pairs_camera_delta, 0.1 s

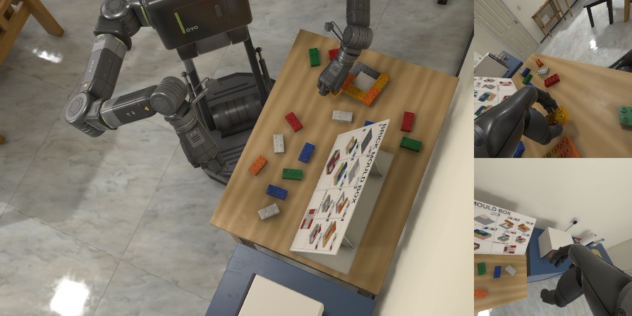R -64 -5 1465, 14 33 93, 51 78 -36, 54, tips 15 12 124, 23 81 125, 6 81 125, -10 40 66, -22 39 59. L 310 -241 1902, 15 33 93, 72 -68 13, 25, tips 15 -25 124, 24 -65 126, 7 -66 125, -10 -42 56, -22 -42 51. Base. Camera 1801, -15 -33 -93

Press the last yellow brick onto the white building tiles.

R: position x=+0 y=+0 z=+0 rotation rx=+0.0 ry=+0.0 rz=+0.0 grip=-1 thumb thumb_x=+0 thumb_y=+0 thumb_z=+0 index index_x=+0 index_y=+0 index_z=+0 middle middle_x=+0 middle_y=+0 middle_z=+0 ring ring_x=+0 ring_y=+0 ring_z=+0 little little_x=+0 little_y=+0 little_z=+0 | L: position x=+29 y=-26 z=+4 rotation rx=+3.5 ry=+7.9 rz=+22.2 grip=-15 thumb thumb_x=+4 thumb_y=-34 thumb_z=-14 index index_x=-3 index_y=+19 index_z=-7 middle middle_x=-1 middle_y=+17 middle_z=-7 ring ring_x=+0 ring_y=+0 ring_z=+0 little little_x=+1 little_y=+0 little_z=+0 | base forward=+0 left=+0 turn_left=+0.0
